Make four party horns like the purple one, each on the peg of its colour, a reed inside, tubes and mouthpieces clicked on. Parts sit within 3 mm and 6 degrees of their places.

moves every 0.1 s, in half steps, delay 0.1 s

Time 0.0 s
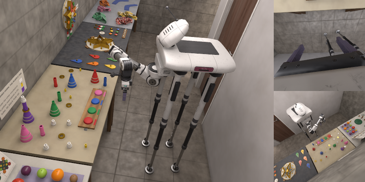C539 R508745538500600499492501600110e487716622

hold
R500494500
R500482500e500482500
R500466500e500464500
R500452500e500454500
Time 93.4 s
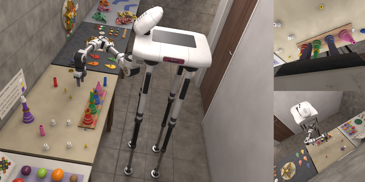C539 R424769586500600499525501597050e458724670

R415530565502498500500
R415528565500498500500
R415530565500498502500
R415530565
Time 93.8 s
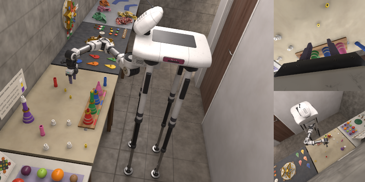C539 R409775598500600500524500597050e460729673

R415528563500498502500
R415528563
R415530563502498502500
R415530563502498502500
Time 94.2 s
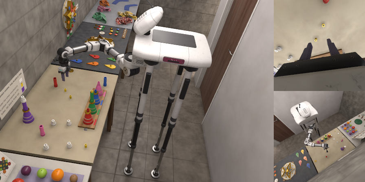C539 R391781613500600499523501597050e459732672

R415528563
R419526561500498502500
R425526555
R441524541
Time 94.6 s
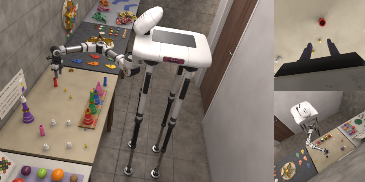C539 R371788628500600500522500598050e454735667

R458522527502498502500
R476522514
R492522504
R498514500
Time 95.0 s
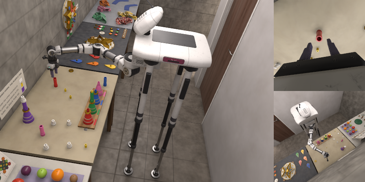C539 R362793635500600500520500598050e449737662

hold
hold
hold
R500520500
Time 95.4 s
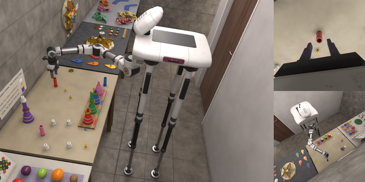C539 R362795635499600500520500598050e449738662

R500542500
R500552500
R500546500498500500460
R500532500500500500460
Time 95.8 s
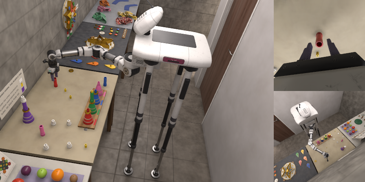C539 R362802635499600501521500598050e449741661

R500518500500500500460
R500510498
hold
R500500500500500500473
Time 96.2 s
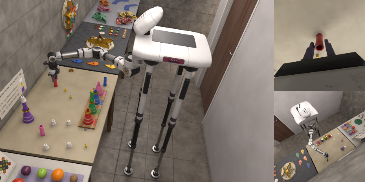C539 R362807635500600500520500598028e449744661

R500498500500500500490
R500498500500500500490
R500500500500500500490
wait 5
R500480500
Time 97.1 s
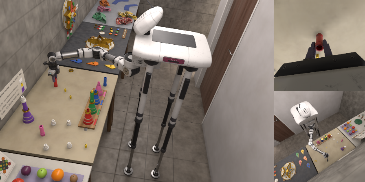C539 R362807635500600500520500598025e449744661

R504460496
R520458476
R537466456e512492516
R553470437
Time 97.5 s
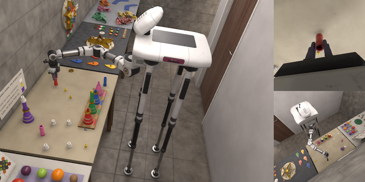C539 R365800632499600500520500598025e450741662

R563470425
R567470421
R567472419500498498500
R567472419
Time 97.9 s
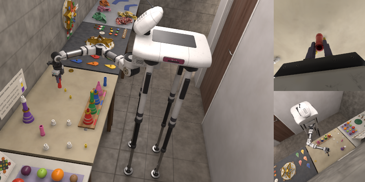C539 R376795618499600500520500598025e453739666

R567470419
R567470419
R567472417498498500500
R567472419
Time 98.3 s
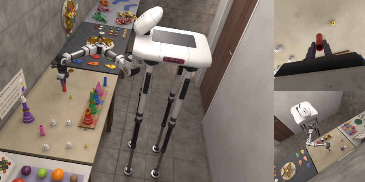C539 R392788599499600501519500598025e453735666

R567470419
R567470419
R567472419500498498500
R567472419
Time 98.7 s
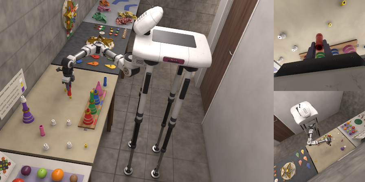C539 R406781581499600500519500598025e450732662

R567470419e471490458
R567470419e469486450
R567470419
R565472419
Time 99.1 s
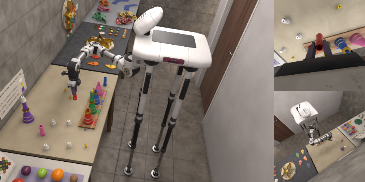C539 R419776566499600500518500598025e443728652

R565472421498498500500
R565472423
R561474429500498498500
R551480443
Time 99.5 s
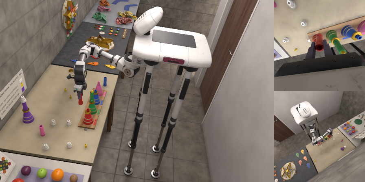C539 R433770548499600500517501599025e437723639

R541490457
R530502476
R522508490
R512508498
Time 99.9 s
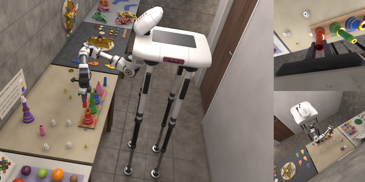C539 R443768538500600500517500599025e434720628

hold
hold
hold
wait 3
R512506498
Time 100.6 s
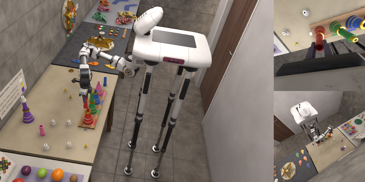C539 R444768538500600500517500599025e434720628

R524512496
R522516496
R512516498
R504514498
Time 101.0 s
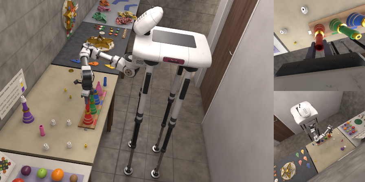C539 R447771538500600500517500599025e434720627

R500512500
R500508500
hold
hold
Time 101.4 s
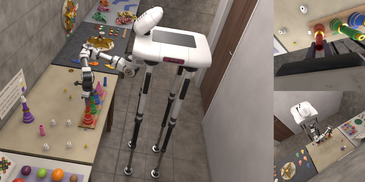C539 R448773538500600500517500599025e433722627

hold
R500508500
R500518500
R500522500
R500522500
R500520500
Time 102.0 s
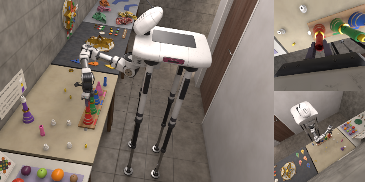C539 R448776538500600500517500599025e433723627

R500522500
R498522500500500500500
R498520500
R498510500
R500500500
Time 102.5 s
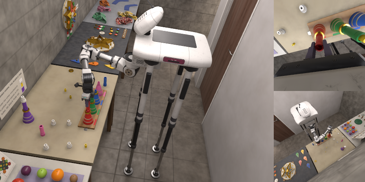C539 R448777538499600500517501599025e433723627

R500490500
R500484500
R500486500
hold
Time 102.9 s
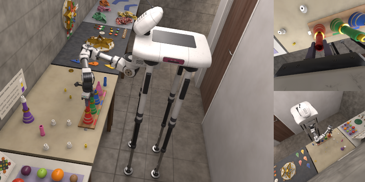C539 R448775538499600500517501599025e433723627

hold
hold
R500506500
R500514500500500500519
R500514500
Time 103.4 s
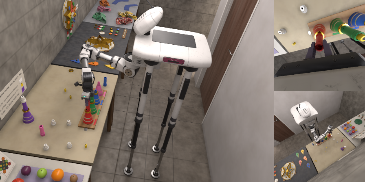C539 R448775538499600500517501599025e433722627

R500508500500500500525
hold
hold
hold
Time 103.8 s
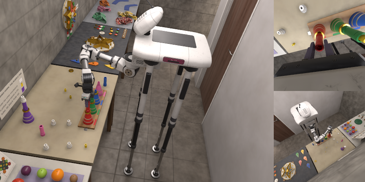C539 R448777538499600500517500599030e433723627

hold
hold
R500476500
R498450500
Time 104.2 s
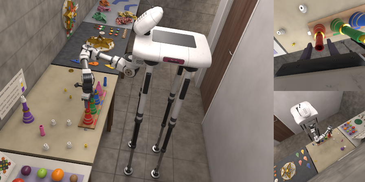C539 R448777538499600500517500599050e433723627

R492444498500498500500
R484452494500496500500
R466474490500492500500
R452498487500488500500
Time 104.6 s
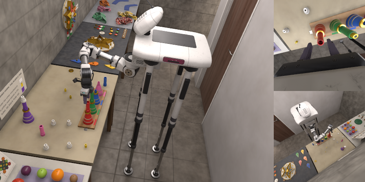C539 R446766537499600499515501599050e434718627

R446522487500486500500
R446540485500486500500
R444558485500486500500
R440572483500484500500
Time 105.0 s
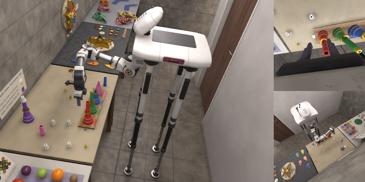C539 R434771534500600500504500600050e433722625

R438582483500484502500
R440586485500486502500
R446586485500488502500
R452586487500488500500
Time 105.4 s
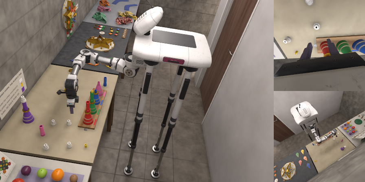C539 R421789531500600500493500600050e431731621

R464578490498490500500
R478568494498494502500
R490548498
R496530500e500520498
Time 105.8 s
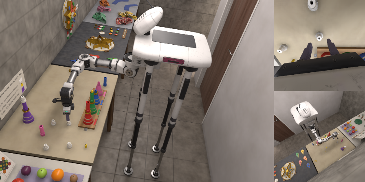C539 R414805529499600500487500599050e430739618

Re500512500
R500504500
hold
hold
R500520500
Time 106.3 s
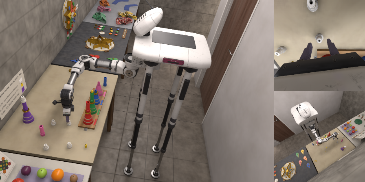C539 R414807529499600500487500599050e430742618

R500540500
R500546500
R500540500500500500460
R500528500500500500460
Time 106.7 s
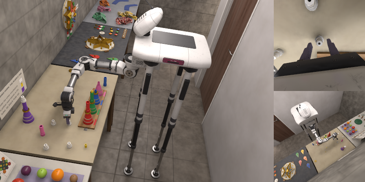C539 R414813529499600500488500599050e430745618

R502518500500500500460
R500508500
R500502500500500500460
hold
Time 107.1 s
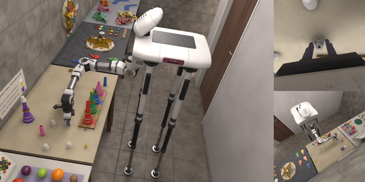C539 R414818529499600500488500599033e431747617

R500500500500500500490
R500500500500500500490
R500500500500500500490
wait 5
R500474500
R500444502
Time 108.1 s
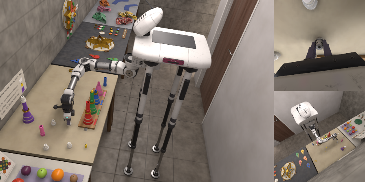C539 R414818529499600500488500599023e431747617

R506418508
R514408516500502500500
R520404524
R526406532500502498500
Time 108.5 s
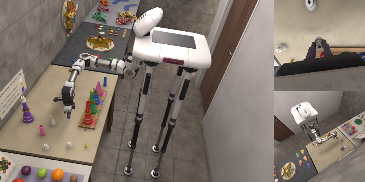C539 R416800531499600499488500599023e431739620

R531412540500504498500e511460540
R537418548502506500500e515462548
R541424555502506500500e519462554
R545428559500506498500e523466558
